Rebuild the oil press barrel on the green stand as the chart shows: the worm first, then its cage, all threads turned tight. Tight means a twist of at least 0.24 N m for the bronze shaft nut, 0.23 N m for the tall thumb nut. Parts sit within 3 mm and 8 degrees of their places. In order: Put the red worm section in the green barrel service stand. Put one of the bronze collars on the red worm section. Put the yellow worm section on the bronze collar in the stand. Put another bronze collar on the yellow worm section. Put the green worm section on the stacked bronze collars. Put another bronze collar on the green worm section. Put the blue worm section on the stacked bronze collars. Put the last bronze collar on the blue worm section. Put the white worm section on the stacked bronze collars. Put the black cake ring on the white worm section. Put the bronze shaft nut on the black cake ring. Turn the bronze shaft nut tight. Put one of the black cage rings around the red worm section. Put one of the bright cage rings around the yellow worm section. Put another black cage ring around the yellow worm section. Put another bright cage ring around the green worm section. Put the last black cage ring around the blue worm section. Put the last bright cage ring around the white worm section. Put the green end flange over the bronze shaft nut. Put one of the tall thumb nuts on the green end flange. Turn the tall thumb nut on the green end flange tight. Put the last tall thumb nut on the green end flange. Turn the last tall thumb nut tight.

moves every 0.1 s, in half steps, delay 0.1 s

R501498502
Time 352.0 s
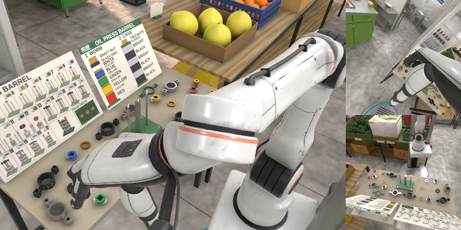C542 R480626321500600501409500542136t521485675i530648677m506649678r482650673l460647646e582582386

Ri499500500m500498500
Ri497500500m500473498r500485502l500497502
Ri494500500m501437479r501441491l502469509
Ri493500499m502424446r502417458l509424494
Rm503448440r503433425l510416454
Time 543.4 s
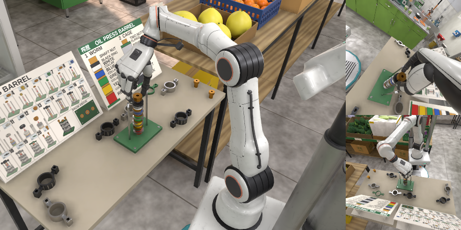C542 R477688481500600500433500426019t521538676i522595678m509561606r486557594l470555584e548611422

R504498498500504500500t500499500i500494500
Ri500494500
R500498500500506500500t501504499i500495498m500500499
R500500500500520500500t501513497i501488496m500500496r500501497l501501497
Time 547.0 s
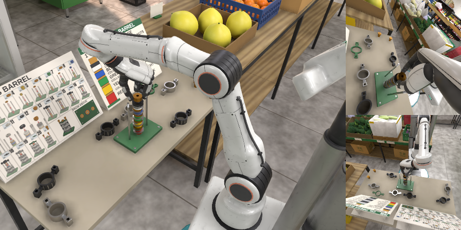C542 R477689481500600501599500511016t522541676i523590678m510564589r486560580l469560572e531615415

R503498501497560499500
R503498501497544499500
R502498499498522501500
hold
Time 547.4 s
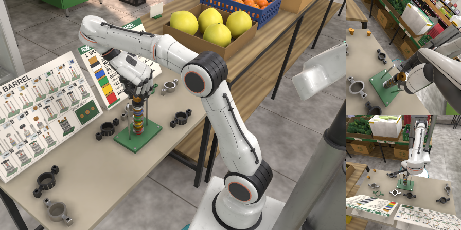C542 R477689481500600501598500479015t521541676i522590678m510564589r486560580l469560572e526619421

Rt502522493i503477493r499501499
Rt501515496i501485496m500500499l500500499
Rt501510497i501490497
hold
R504496498
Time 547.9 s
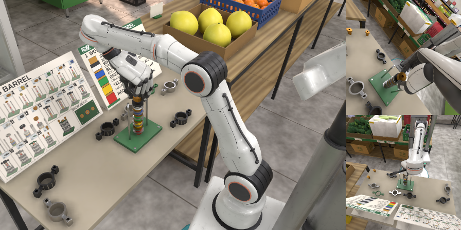C542 R477689481500600500598500479017t522540676i522591678m510564588r485561579l468560572e526620421

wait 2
R502496499500502500500t501509498i501492498
Rt500503499i500497499
R504496498500502500500t500499500i500501500
R504496498500504500500t500499500i500501500
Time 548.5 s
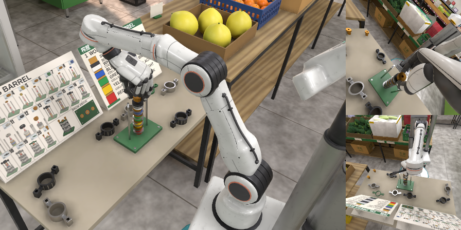C542 R477689481500600500598500478017t521539676i522591678m510564588r485561579l468560572e526620421

Rt500499500i500502500
R502498499500498500500t500498500i500502500
R502500499500476500500
R502500499500452500500
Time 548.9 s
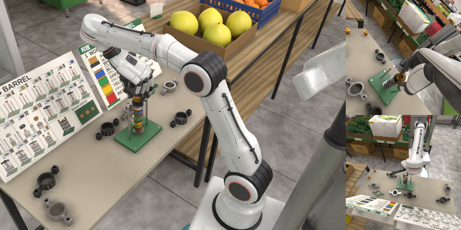C542 R477688481500600500598500479022t521536676i522594678m510564588r485561579l468560572e527619420

R502498499500436500500i500502500m500498507r500499502l500499502
R502496499500428500500i499503500m499497510r500497509l501497507
R501496497501424502500m499498512r501498506l501495507
R502496499503424501500r501496506l501498507
